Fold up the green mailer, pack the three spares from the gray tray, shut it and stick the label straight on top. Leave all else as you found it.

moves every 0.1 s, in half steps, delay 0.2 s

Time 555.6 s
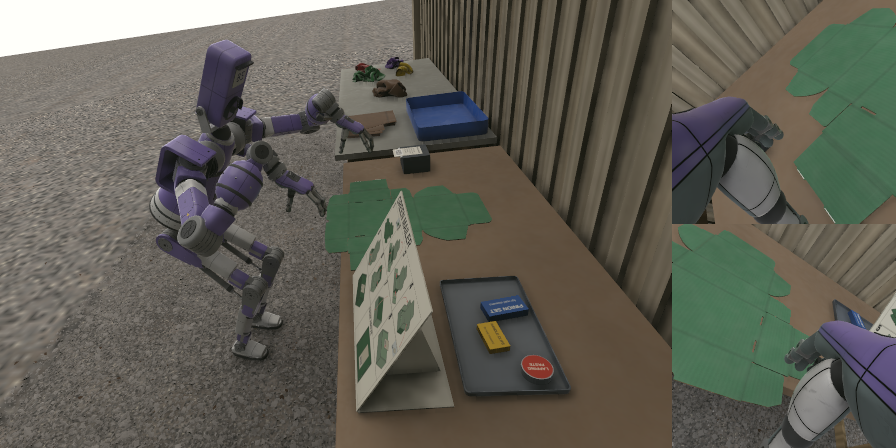C532 R456654523500600500597500475096t515488623i521606624m504606625r487607622e386644484 L500651622500600500403500525096t515512623i521394624m504394625r487393622e452638690

hold
R500496500 L500496500
R500488500e496484498 L500488500e501498494
R500476500e494468499 L500476500e499492491
R500466500e492458499 L498466499e498482490
R500456500e494452499 L500456500e498474488
R498448499e496450500 L500450500e499468487
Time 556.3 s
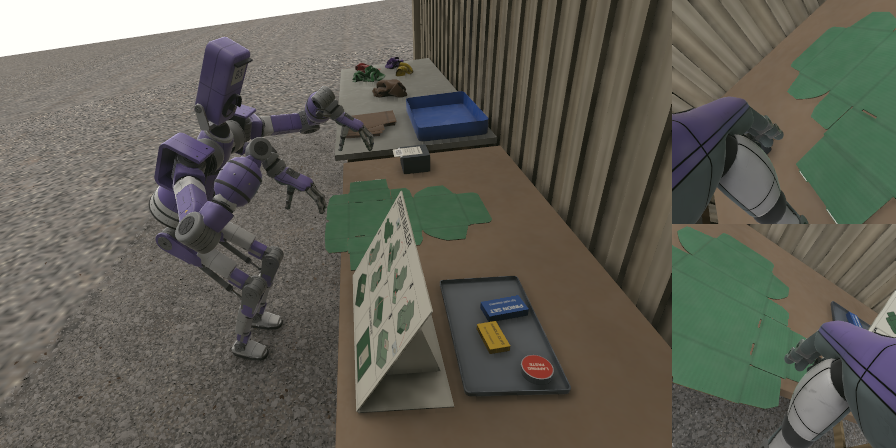C532 R456651523500600500597500475096t515488623i521606624m504606625r487607622e385641484 L500647622500600500403500525096t515512623i521394624m504394625r487393622e452638689

R500444500e497446501 L500442500e499462487
R500450500e497448501 L500448500501500498500e497462492
R500456500e496456500 L500458500e496466494
R500456500499500497500e495456502 L500458500e496464494
R500456500e495454502 L500456500e496462494
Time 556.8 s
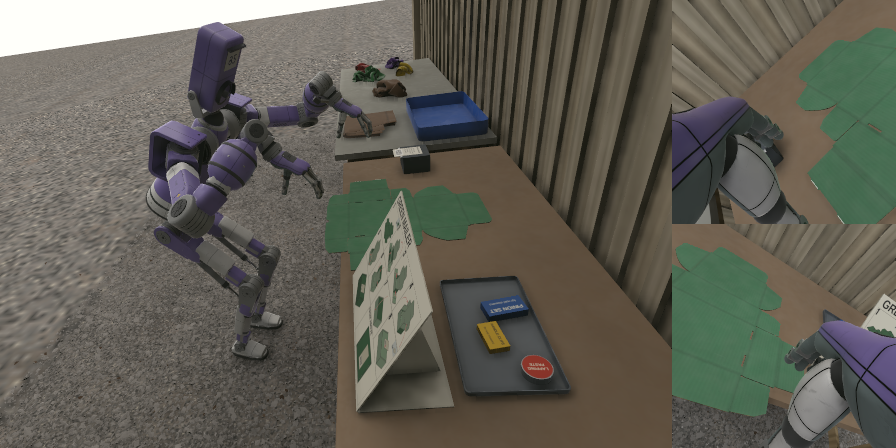C532 R456638523500600500597500475096t515488623i521606624m504606625r487607622e385628484 L500634622501600500403500525096t515512623i521394624m504394625r487393622e452629685

R500454500e496452500 L500454500e496460494
R500456500e497454501 L500454500e498462495
R500458500e497456501 L500456500e498464495
R500460500e497460501 L500462500e495466496
R500460500e497458503 L500462500e494464498
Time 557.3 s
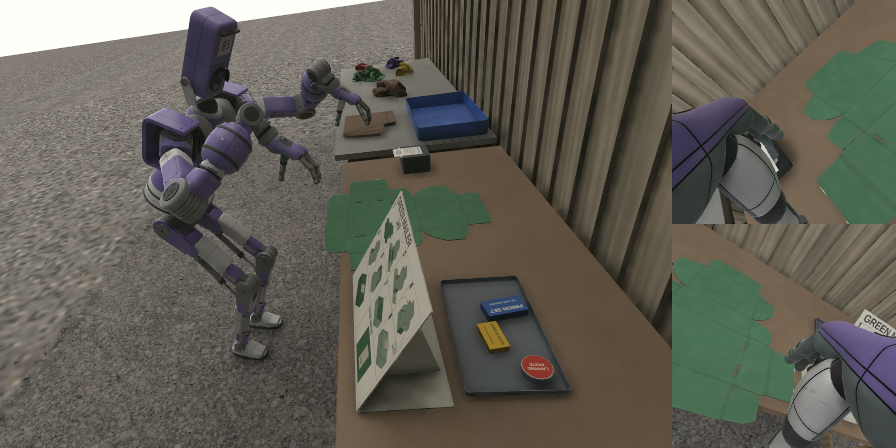C532 R456626523501600500597499475096t515488623i521606624m504606625r487607622e384615485 L500622622501600500403501525096t515512623i521394624m504394625r487393622e451619684

R500458500e495456502 L500458500498500499500e495462496
R500460500e495454502 L500458500e495462496
R500458500e495454502 L500456500e494462493
R500458500e494454504 L500458500e494460493
R500456500e492450503 L500456500e492458494
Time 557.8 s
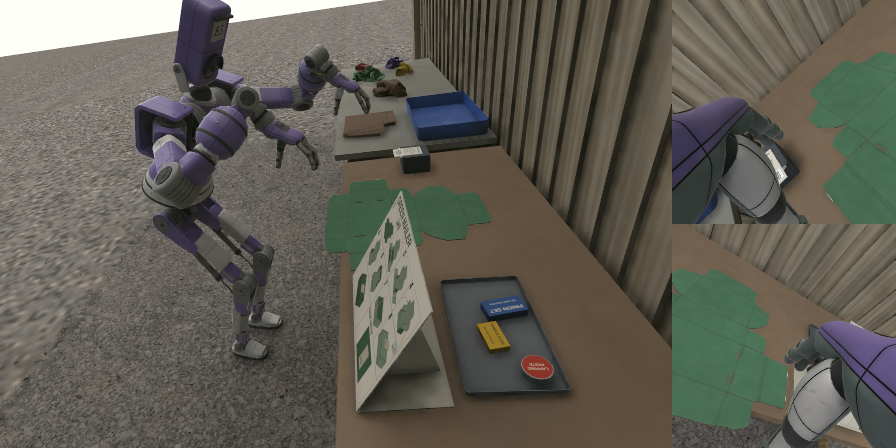C532 R456615523501600500597499475096t515488623i521606624m504606625r487607622e383604485 L500611622501600499403501525096t515512623i521394624m504394625r487393622e450609683

R500458500e492450503 L500458500e492458494
R500458500e490450504 L500460500e490458493
R500468500e488452503 L500468500e487462495
R500476500e485456504 L500476500502500501500e484468496
R500490500501500503500e490472504 Le490484493
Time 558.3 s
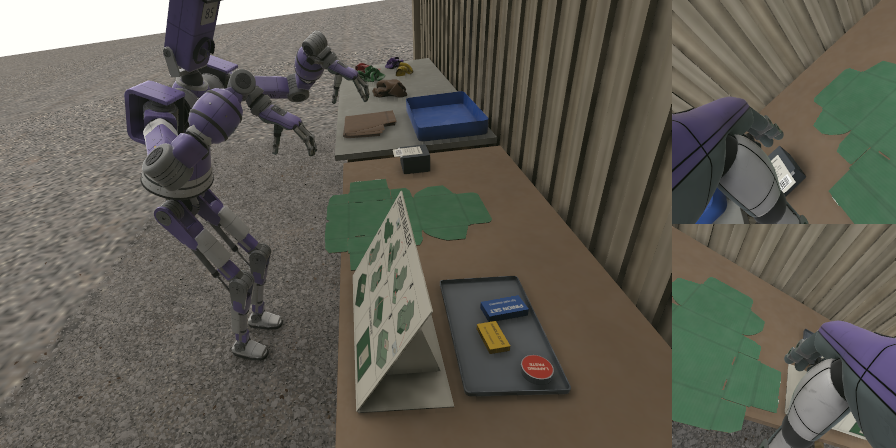C532 R456604523501600500597499475096t515488623i521606624m504606625r487607622e381591486 L500600622501600499403501525096t515512623i521394624m504394625r487393622e448598681

R500500500 L503500499
L501506498499500502500
hold
R500494500
hold
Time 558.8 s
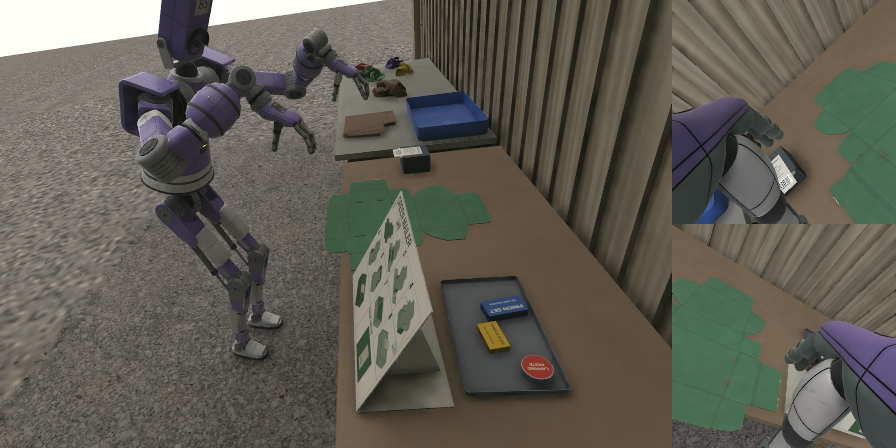C532 R456603523500600500597500475096t515488623i521606624m504606625r487607622e379586487 L500599622499600500403499525096t515512623i521394624m504394625r487393622e445595680

hold
L501502498
L504512491499502497500e496516494
L505528483497502492500e493530491
L507544475496504490500e487544490
L508558466495506487500e481556490
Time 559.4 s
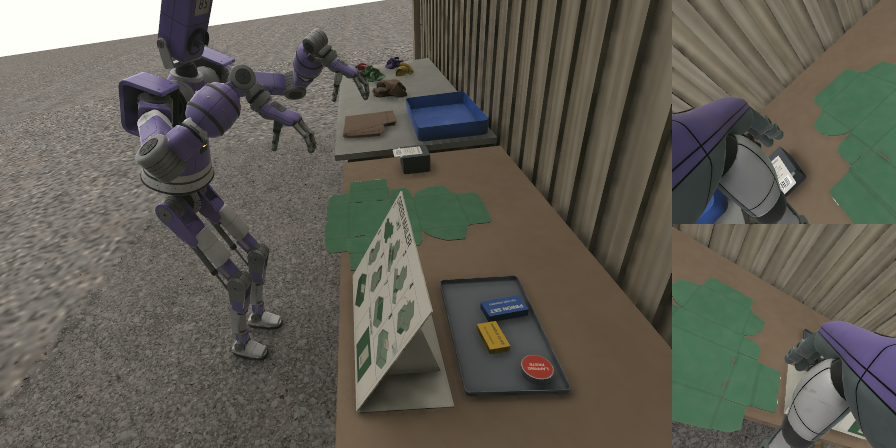C532 R456602523500600500597500475096t515488623i521606624m504606625r487607622e379585487 L501600621500600499403500525096t515512623i521394624m504394625r487393622e445596679

L506566461492506483500e473566486
L498574458490506483500e464576487
L492580457489506480500e452584484
L487582460490506478500e441588486
L477580462488506477500e429588487
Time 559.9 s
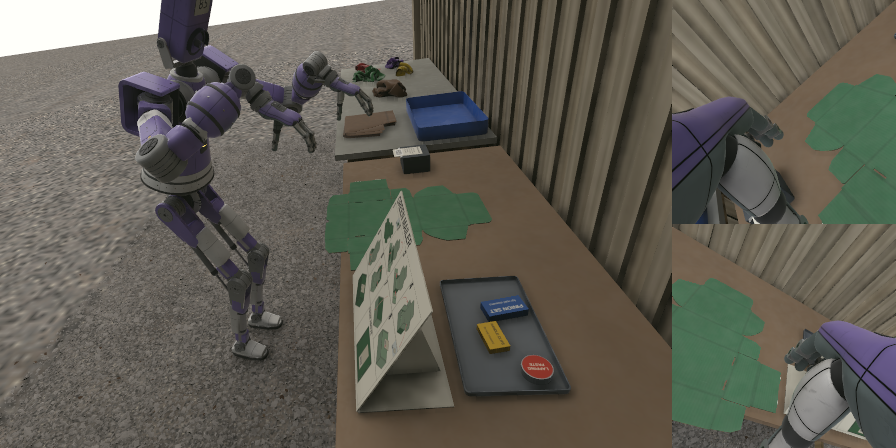C532 R456602523500600500597500475096t515488623i521606624m504606625r487607622e379585487 L502615612512599493405514529096t515512623i521394624m504394625r487393622e439611676

L470576468489506476500e418586489
L463568475489504476500e409580489
L457562484491502476500e404572491
L454554491492500477500e401562493
L453546497494500478500e400552494
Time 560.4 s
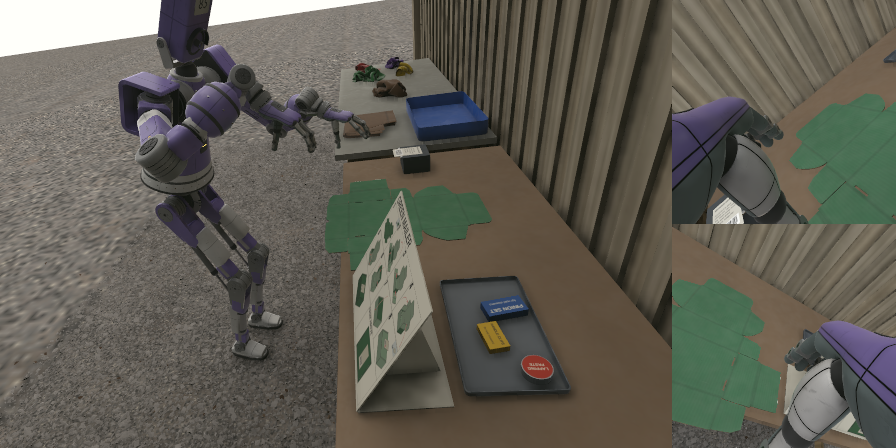C532 R456602523500600500597500475096t515488623i521606624m504606625r487607622e379585487 L497635602531593482412536532096t515512623i521394624m504394625r487393622e420633673

L453538504496498479500e404542496
L457530508499498482500e412530497
L461522510500498485500e424522496
L468516508501498487500e436514497
L475512509501498492500e452510499
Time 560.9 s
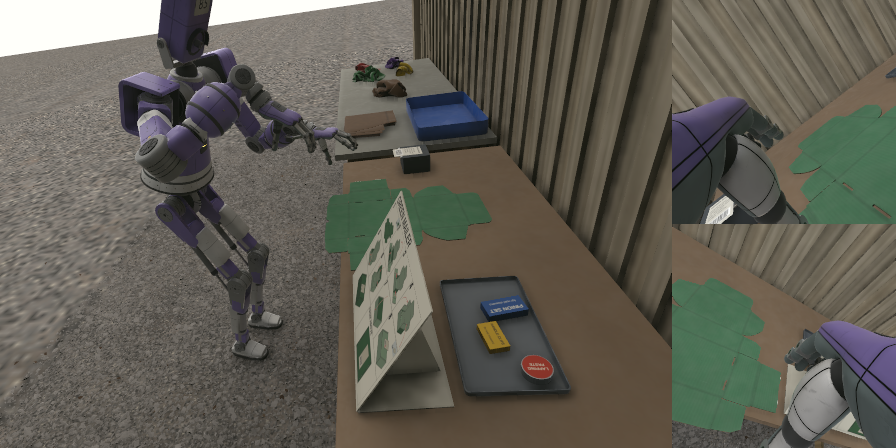C532 R456602523500600500597500475096t515488623i521606624m504606625r487607622e379585487 L486646602549585478420553529096t515512623i521394624m504394625r487393622e396646672

L485504504501500494500
L493504501
hold
L500500500
hold
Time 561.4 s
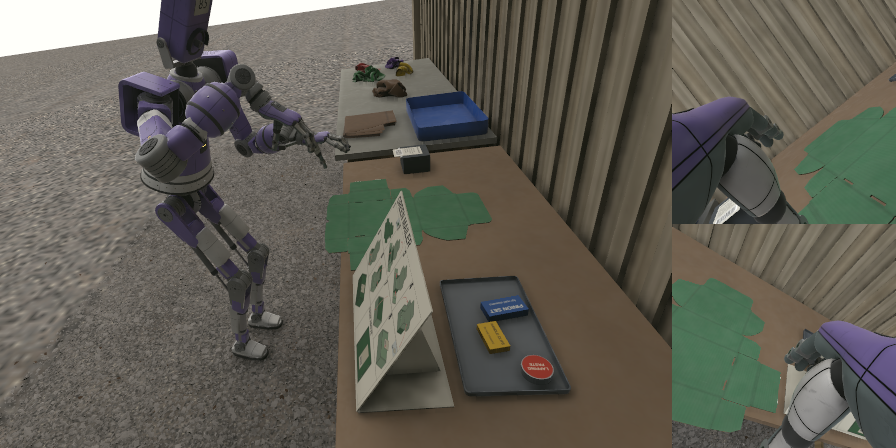C532 R456602523500600500597500475096t515488623i521606624m504606625r487607622e379585487 L480649604555581479424559529096t515512623i521394624m504394625r487393622e385648672

hold
R501500503502500501500
R502504512509500499500
R502510527520502500500
R499518548534504502500
R500520567549506503500
R496518585564508508500
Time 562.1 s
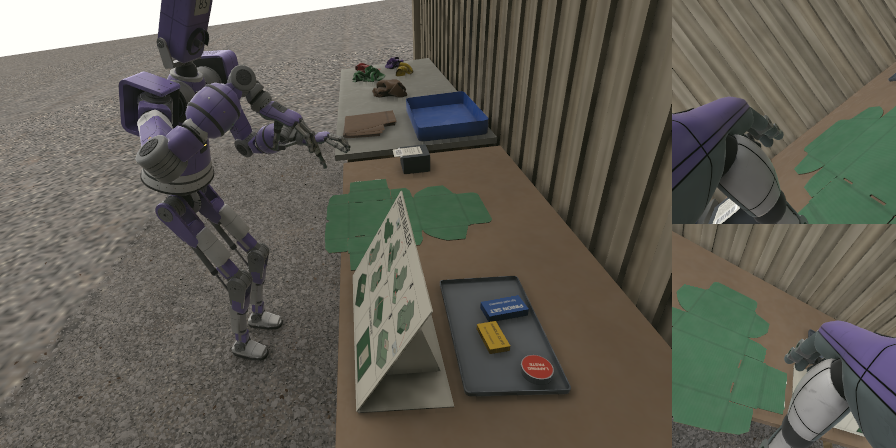C532 R456603526500600507597502475096t515488623i521606624m504606625r487607622e379586487 L480649604555581479424559529096t515512623i521394624m504394625r487393622e385648672

R494508595580512512500e490530504
R490498605594518519500e485534504
R486480603604524527500e484540506
R487460597614530540500e481548509
R492438579624534551500e477552512
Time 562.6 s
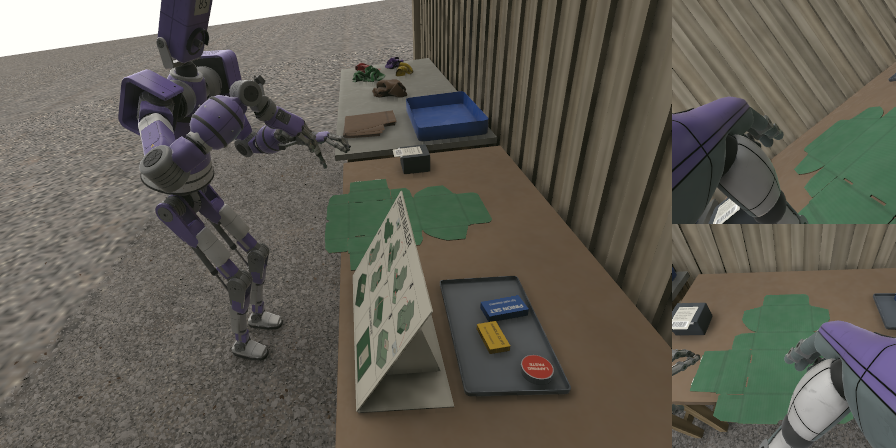C532 R455605551496577564593526474096t515488623i521606624m504606625r487607622e377594488 L480649604555581479424559529096t515512623i521394624m504394625r487393622e385648672

R501422553636536564500e470554515
R513418516643538578500
R526422474643536587500
R540440437650534597500
R549470401649530599500
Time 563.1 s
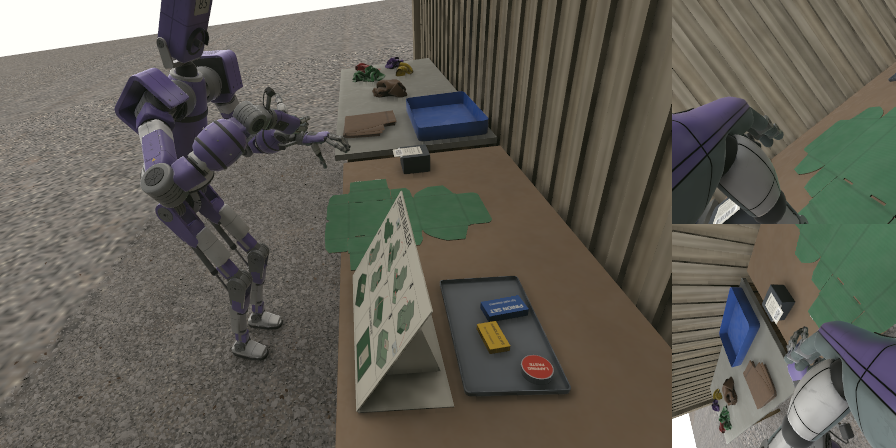C532 R454588570506487599566575505096t515488623i521606624m504606625r487607622e371607491 L480649604555581479424559529096t515512623i521394624m504394625r487393622e385648672

R553506375653528600500
R550546358655524601500
R535584356652522593500
R520616361651524589500
R501638376646526580500
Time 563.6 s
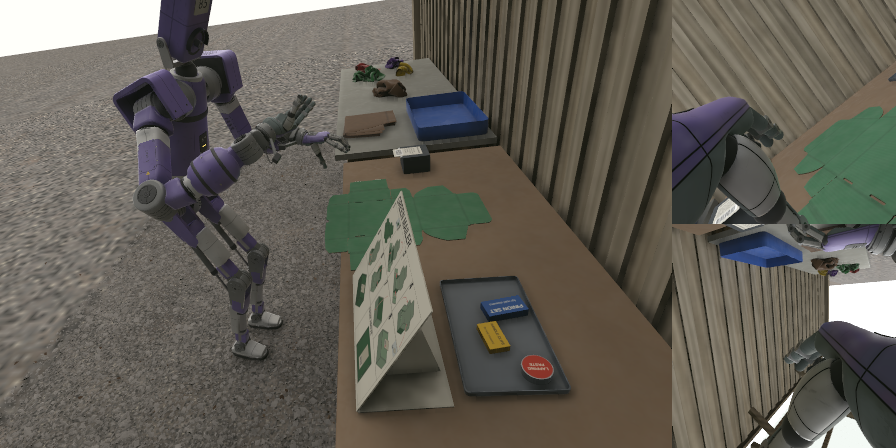C532 R469579540579439506516529594096t515488623i521606624m504606625r487607622e358619496 L480649604555581479424559529096t515512623i521394624m504394625r487393622e385648672

R482646399633526570500
R467648419624528562500
R457638438612530554500
R452626455598530546500e456508516
R450608470581528539500
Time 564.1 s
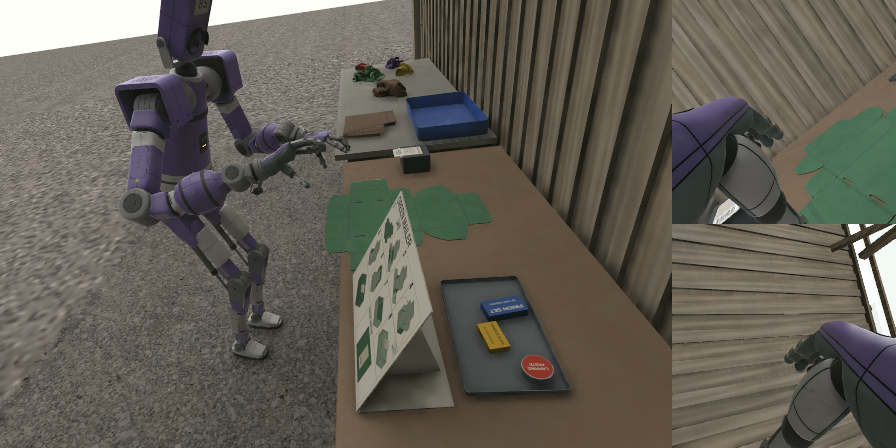C532 R469617508587533463549436559096t515488623i521606624m504606625r487607622e342626502 L480649604555581479424559529096t515512623i521394624m504394625r487393622e385648672

R454588480567524531500
R459566489553520525500
R472544495534514517500
R484526497519508510500
hold
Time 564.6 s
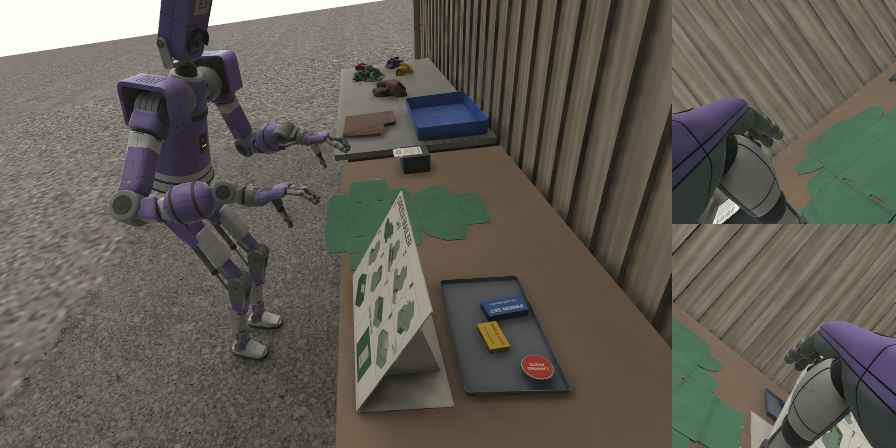C532 R456645502562577487578437496096t515488623i521606624m504606625r487607622e333627506 L480649604555581479424559529096t515512623i521394624m504394625r487393622e385648672

hold
hold
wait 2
B503498503
B511491512
B521483524
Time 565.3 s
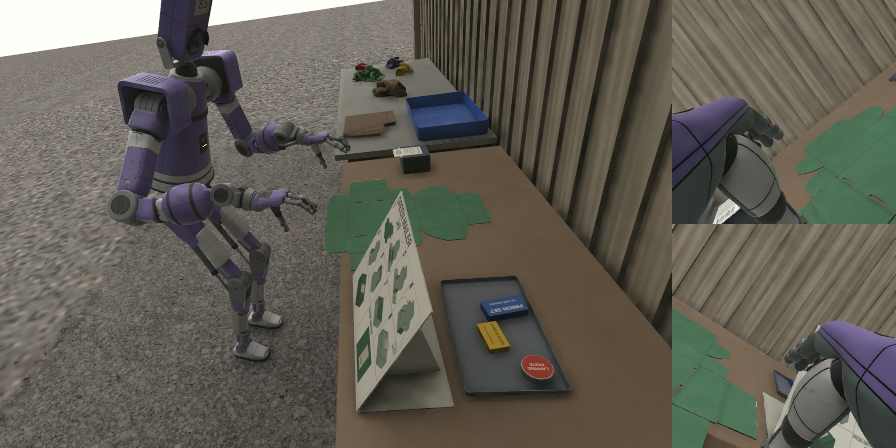C532 R453649501558581491580441488096t515488623i521606624m504606625r487607622e331627506 L480649604555581479424559529096t515512623i521394624m504394625r487393622e385648672

B531476535
B538472542
B542469546
B539471543
B534474538
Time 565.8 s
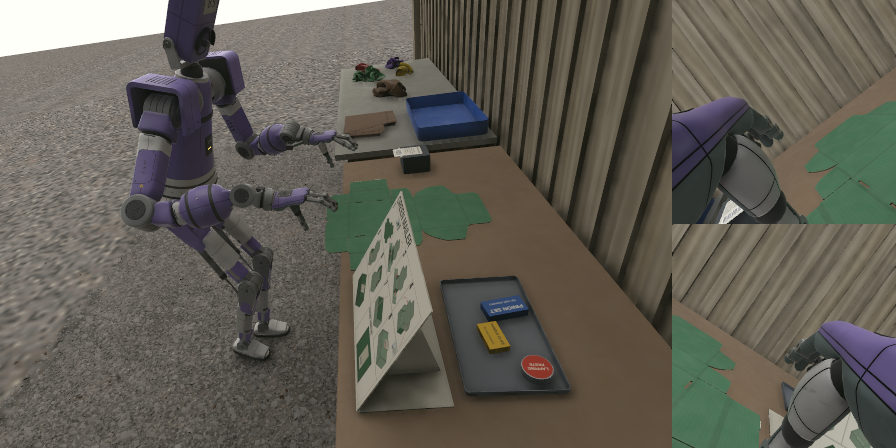C532 R469648500559581495581441494096t515488623i521606624m504606625r487607622e351627493 L487648604556581483423559523096t515512623i521394624m504394625r487393622e388648663

B526480529
B517487519
hold
hold
hold
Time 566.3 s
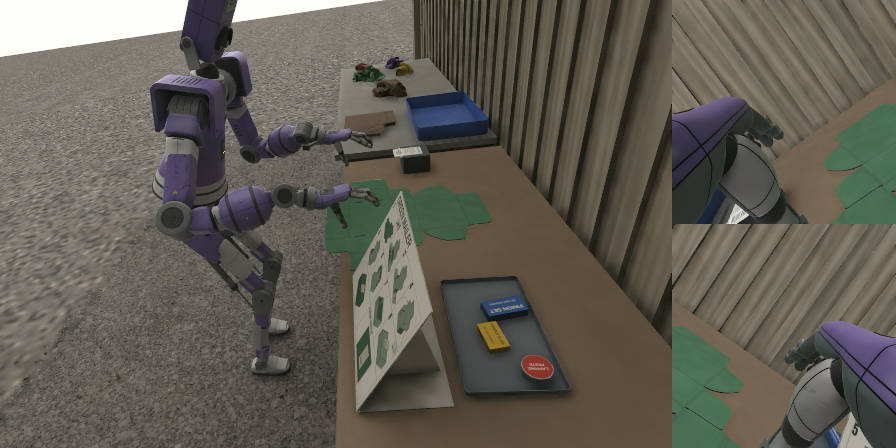C532 R499649500558581504581441506096t515488623i521606624m504606625r487607622e378627478 L503649605558581492420558512096t515512623i521394624m504394625r487393622e394648652

hold
hold
R501502498
hold
hold
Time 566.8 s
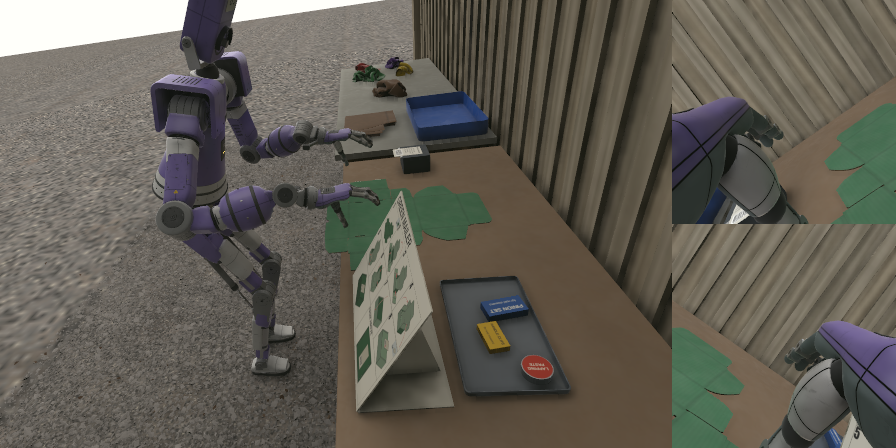C532 R498649500559581504581441506096t515488623i521606624m504606625r487607622e378627479 L502649606558581491420559512096t515512623i521394624m504394625r487393622e394648652

hold
R520532500500504520500 L520532498502496520500
R539562501499508539500 L538562497503492538500
R552578500498510549500 L552578496505490550500
R553580499500510552500 L552580496505490550500
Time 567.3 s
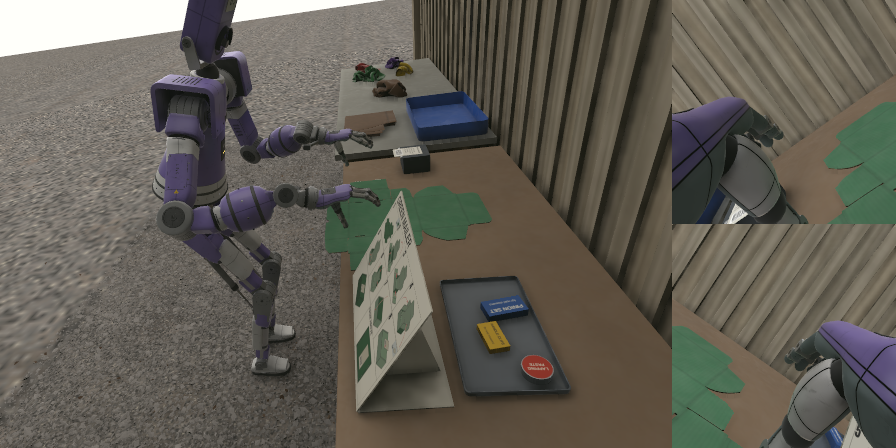C532 R499651500555583504583445505096t515488623i521606624m504606625r487607622e380627478 L503651606554584492417555511096t515512623i521394624m504394625r487393622e397648651

R548580499500510550500 L547578496505490550500
R546578500499508548500 L544578495504492547500e593470481
R534568502499504543500 L535570495502494542500e585464499
R523558503500502537500 L523560501502498536500e569464506
R510548502500502522500 L511548500501500522500e539478501
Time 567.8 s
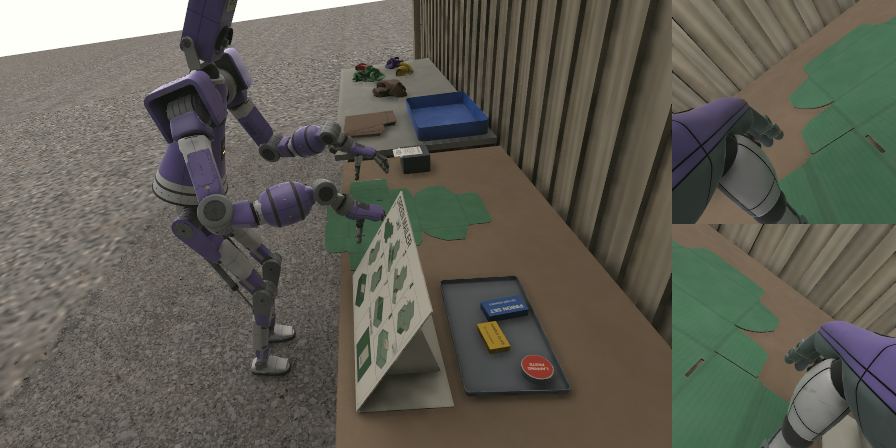C532 R510673500514599500599486497096t515488623i521606624m504606625r487607622e407627482 L514672604513599499401514505096t515512623i521394624m504394625r487393622e419644643

R502534501 L502534501e511494500
R498520499500500500500 L498520499
hold
hold
hold
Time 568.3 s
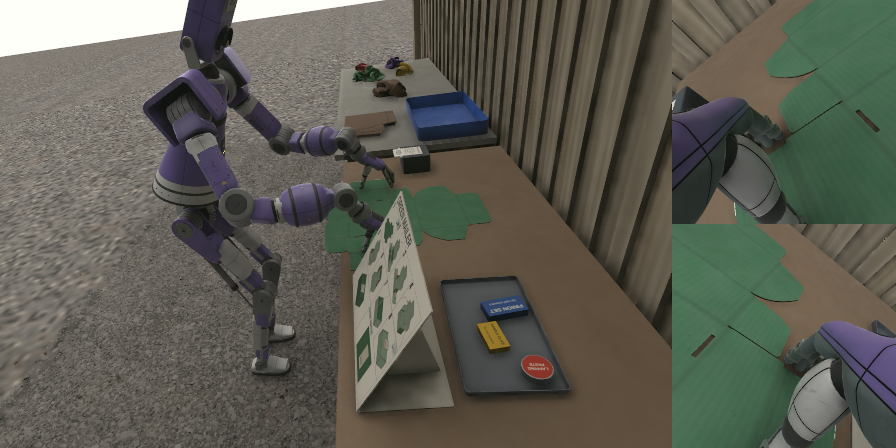C532 R513683500496600500600504496096t515488623i521606624m504606625r487607622e417628488 L517683605496600500400496504096t515512623i521394624m504394625r487393622e429639643

R490506513 L490504509
R479506528 L478504521
R471506547 L472504540
R470504559 L472504555m499503501
R472504566m501497501 L473504564
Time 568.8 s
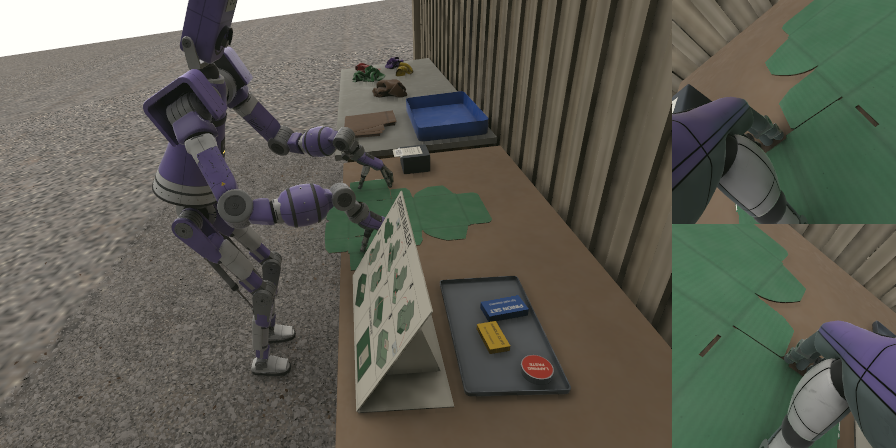C532 R511683502497600500600503496096t515488623i521606624m503609625r487607622e415629488 L515683606497600500400497504096t515512623i521394624m504392625r487393622e426640645

R471504568m501497501 L472504566
R471504568501498503500m502496502 L469504567m499504501
R471506564i501498501 L471504564
R471506557m502495501 L470504555501498503500
R469506548 L470504544
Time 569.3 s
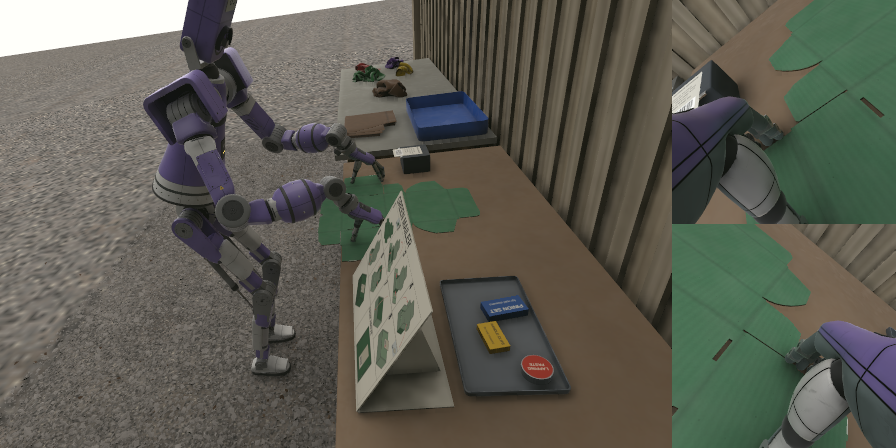C532 R504683518498600500600502496096t515488623i521607624m503608625r487607622e411633492 L508683621498600500400498504096t515512623i521394624m504392625r487393622e418641657

R470506529 L471504527m499504501
R475506513 L476504511
R483506504m502495501
R493504501 L495504502
R503498497 L505500504
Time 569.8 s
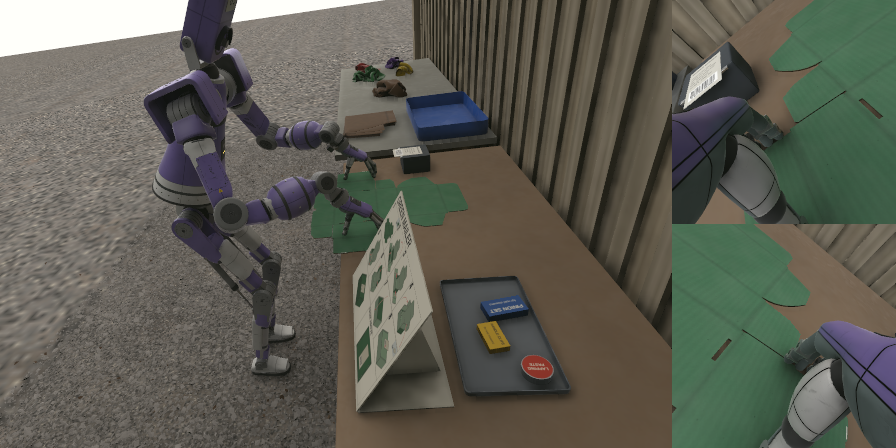C532 R498683527498600500600502496096t515488623i522606624m504608625r487607622e407636494 L501683630498600500400498503096t515512623i521394624m503393625r487393622e410640664

R512488492 L510492502
R513468484508498508500i499500500 L501480487
R510450481519496512500m499500500 L484468467m501500500
R507446479530494521500m499503499 L462468442m501498499
R505450478538494527500i500501500m499503499 L446476423m500497499
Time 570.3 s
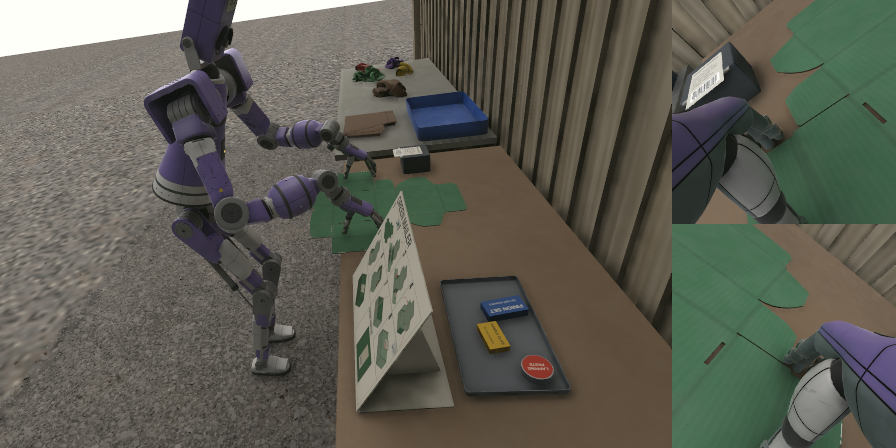C532 R499681526495600502600505497096t515488623i521605625m506603626r487607622e409635493 L502682630497600500400497503096t515512623i521394624m503396626r487393622e412640664

R508452477542492529500 L448486408
R507456479544492530500m499501500 L460494405m500499500e497520451
R506454481543492531500 L474502398498500499500e505518441
R506456481541492531500 L486506396499500497500
R506454481544492530500 L489510389
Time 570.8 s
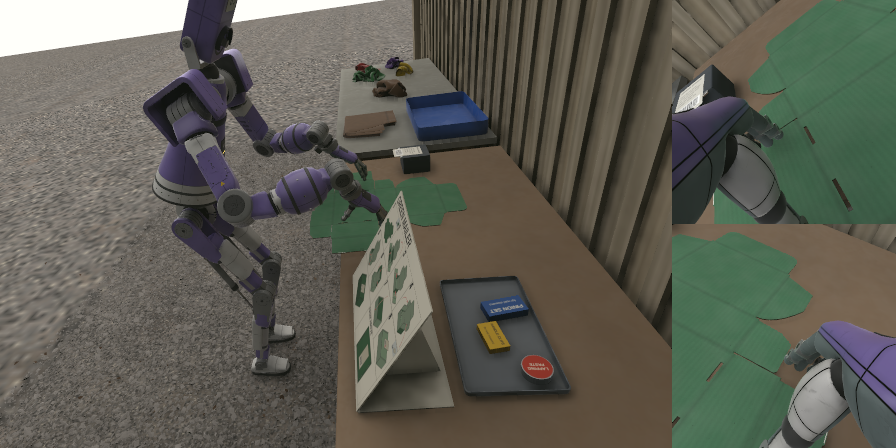C532 R500667521472590532596527509096t515488623i521604625m504606625r487607622e417627488 L490676610497600500400497503096t515512623i521394624m504394625r487393622e409644655

R504458480544492530500 L491510389501500498500e531502443
R504458480542494529500 L492510392500500496500e547490461
R504462484538494527500 L491510403e538492457
R502476490524496519500 L494506439
L497502477
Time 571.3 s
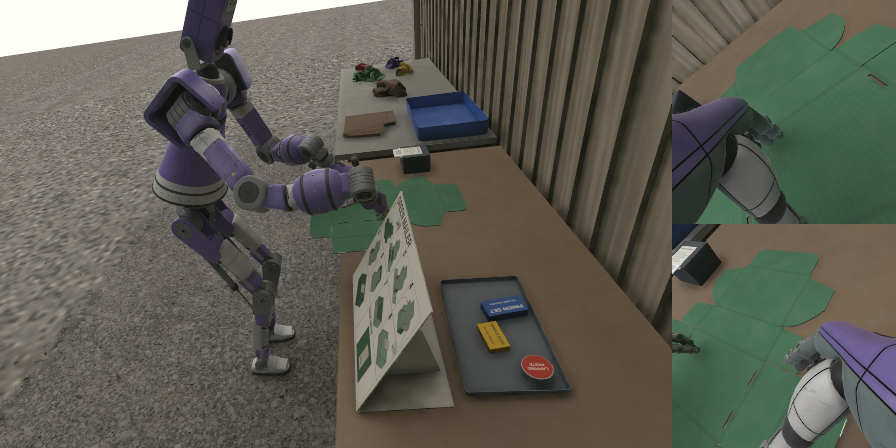C532 R500654517448561560585544529096t515488623i521604625m504606625r487607622e431619490 L487678582499600500400499503096t515512623i521394624m504394625r487393622e415646639

R498500499
R499502502498500499500
L500502500
R500502496 L499504497
R497500486 L498516488500502500500
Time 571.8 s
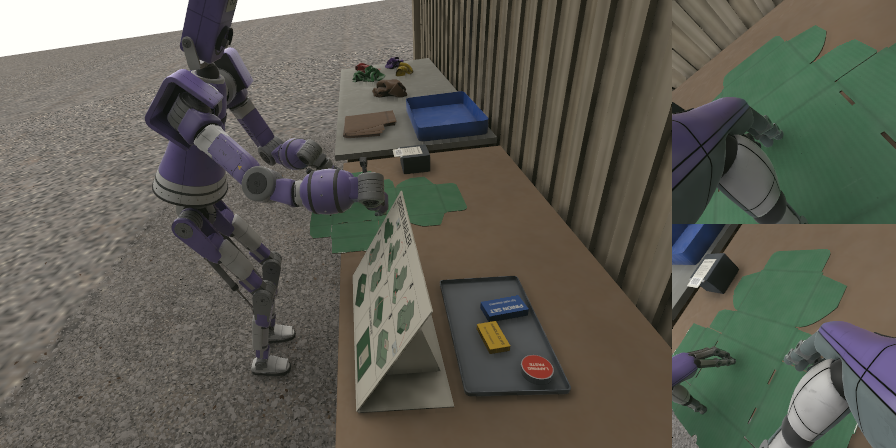C532 R500651517442550565581547536096t515488623i521604625m504606625r487607622e437615492 L487679574500600500400500503096t515512623i521394624m504394625r487393622e417646635

R496500479500502500500 L498526480
R497502481 L497528481
L498522490499500497500
L496514500500500485500
L492510503499500471500
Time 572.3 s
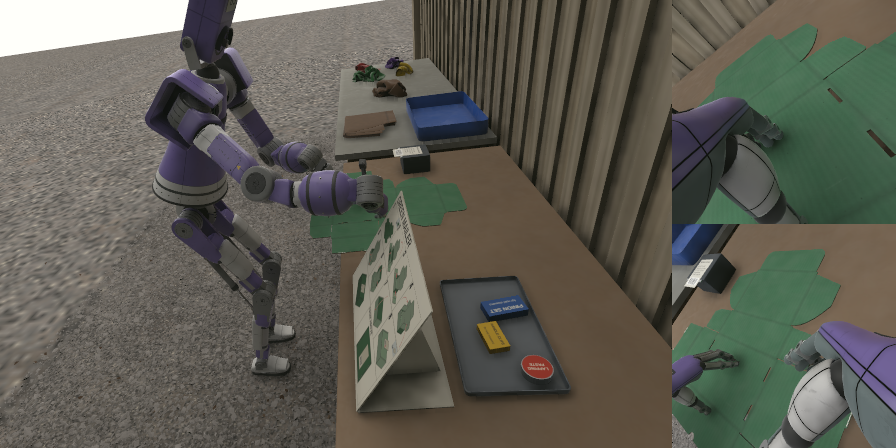C532 R499651513443550565581547535096t515488623i521604625m504606625r487607622e436614491 L486683571500600500400500504096t515512623i521394624m504394625r487393622e417646632

L490506502499500462500
R500500500 L488506503498500458500
L488508503500502459500e461508525
L488508503498502458500t500498501e466506524
L490508502498500458500e468504519
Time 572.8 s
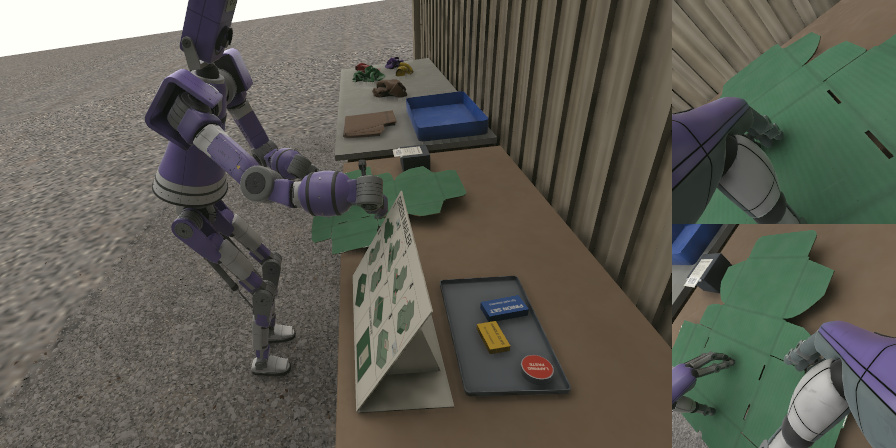C532 R499651513443550565581547535096t515488623i521604625m504606625r487607622e436614491 L486683571525597499403525503096t515514623i521394624m504394625r487393622e409648636

L490510502498500458500m501500501e471504512
L490510502501500457500t500498501e477502508
L492512503500500459500
L494512504498500458500
L495512502499502461500
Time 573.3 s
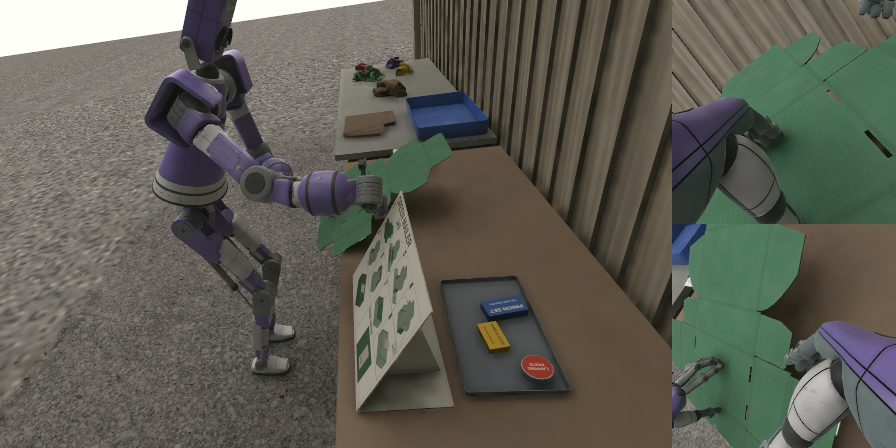C532 R499651513443550565581547535096t515488623i521604625m504606625r487607622e436614491 L483682571558581498419559503096t515512623i521394624m504393625r487393622e401649640

L499512502500502474500m500502500
Lt501499500
L507508503500500496500t501500500m501503500
Lt502500500m501504501
hold
